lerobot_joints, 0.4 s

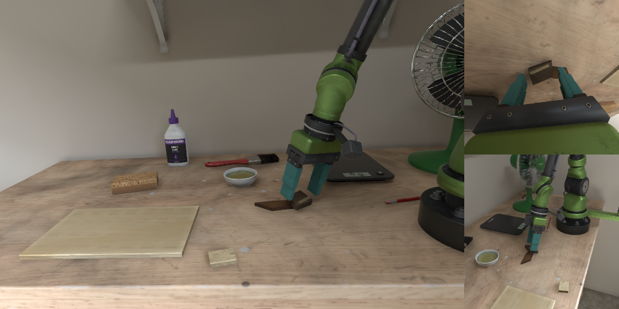R joints 17 9 -4 146 -7 10 39, 271 -105 37, 25 -11 -96, 82 55 15, 64. Camera 366 444 284, 7 -95 -29, -100 -6 -6
{"j1.pos": 16.8, "j2.pos": 9.4, "j3.pos": -3.5, "j4.pos": 146.2, "j5.pos": -6.9, "j6.pos": 10.0, "j7.pos": 38.8, "grip.pos": 68}

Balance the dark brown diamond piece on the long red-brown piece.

{"j1.pos": 14.7, "j2.pos": 12.8, "j3.pos": -5.5, "j4.pos": 146.1, "j5.pos": -7.0, "j6.pos": 5.9, "j7.pos": 41.3, "grip.pos": 68}
